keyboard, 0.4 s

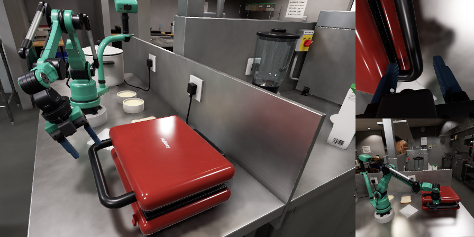R -207 304 425, 37 92 14, -82 39 -43, 47. Camera 421, 2 45 89, 100 -5 0

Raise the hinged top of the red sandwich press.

> d13 f28 w3 i7 l13
